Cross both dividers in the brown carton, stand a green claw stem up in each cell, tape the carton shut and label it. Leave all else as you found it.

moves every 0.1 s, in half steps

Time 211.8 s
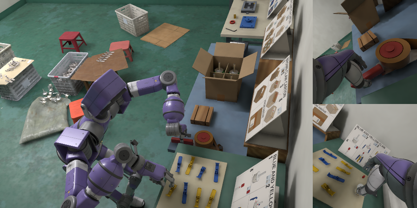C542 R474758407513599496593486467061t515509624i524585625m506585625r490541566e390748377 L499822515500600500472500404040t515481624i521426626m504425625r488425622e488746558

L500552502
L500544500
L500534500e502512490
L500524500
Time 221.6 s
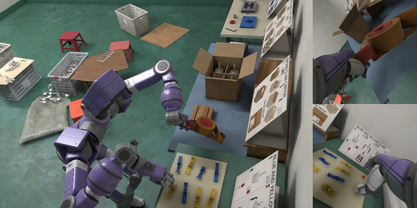C542 R474758407513599496593486467061t515509624i524585625m506585625r490541566e390747377 L498800517482598509446498416000t538426593i518469598m505469575r491473572e484728561

L512478516492536494500
L514482516492538494500
L514480514492538492500
L514476512490536490500
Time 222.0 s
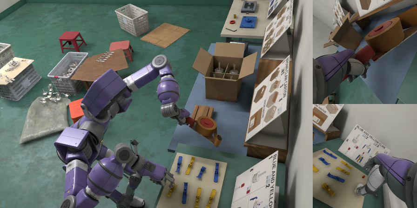C542 R474758407513599496593486467061t515509624i524585625m506585625r490541566e390747377 L501796521487599508425495434000t538426593i518469598m505469575r491473572e480726572

L516472510492536488500
L518464508494536488500
L518460504496536488500
L520454500494536484500
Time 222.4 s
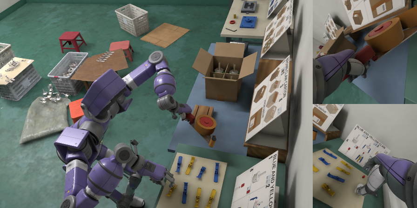C542 R474758407513599496593486467061t515509624i524585625m506585625r490541566e390747377 L505790522495600507410498456000t538426593i518469598m505469575r491473572e476726581

L520450500494536484500e476510542
L520448498496536484500e478518544
L520448498496536486500e478522544
L518446496496536488500e480524538
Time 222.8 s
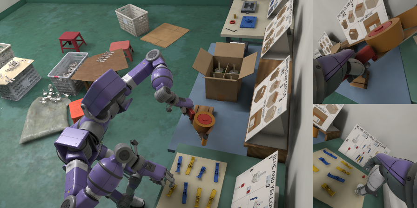C542 R474758407513599496593486467061t515509624i524585625m506585625r490541566e390747377 L510779522506600506402507481000t538426593i518469598m505469575r491473572e471728590

L514444496496536488500e478522540
L512446496494536490500e478524536
L510446496494538492500e478524534
L510448494494538494500e478514530
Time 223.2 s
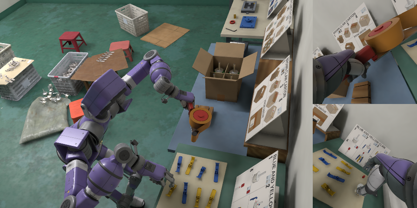C542 R474758407513599496593486467061t515509624i524585625m506585625r490541566e390747377 L512769521512599502401512508000t538426593i518469598m505469575r491473572e467733596

L508446494494538496500
L504450494494534498500
L502456494494528498500e492512510
L500472496494516500500
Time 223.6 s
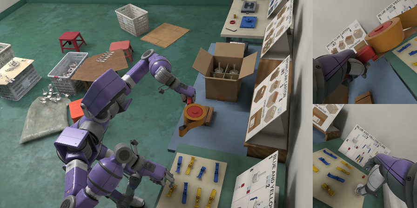C542 R474758407513599496593486467061t515509624i524585625m506585625r490541566e390747377 L514759520514599497406514532000t538426593i518469598m505469575r491473572e464734600

L500490498496506500500
hold
L500498500496500500500
hold
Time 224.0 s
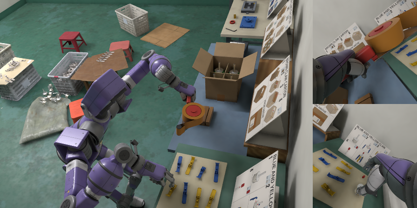C542 R474758407513599496593486467061t515509624i524585625m506585625r490541566e390747377 L514758519514599496407514534000t538426593i518469598m505469575r491473572e464735600

hold
L498498500494500500500 B500501500
B500503500
B500505500
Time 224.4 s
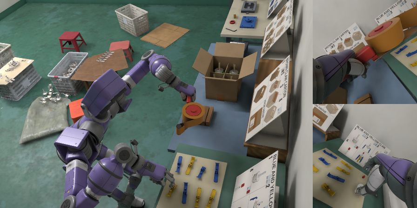C542 R474758407513599496593486467061t515509624i524585625m506585625r490541566e390747378 L514758520514599495407515534000t538426593i518469598m505469575r491473572e464735601

B500507500
B500509500
L500496500 B500511500
B500513500
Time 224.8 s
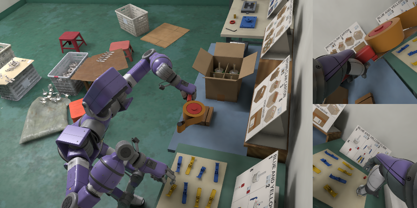C542 R475758411513599496593486467061t515509624i524585625m506585625r490541566e391747381 L515758523514599495407515534000t538426593i518469598m505469575r491473572e465735604

B500515500
B500516500
L500498500 B500518500
B500520500
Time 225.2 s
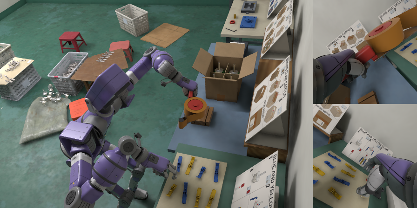C542 R477758416513599496593486467061t515509624i524585625m506585625r490541566e393747387 L517758528514599495407515534000t538426593i518469598m505469575r491473572e468735610

B499522500
B499524500
B500525500
B500527500
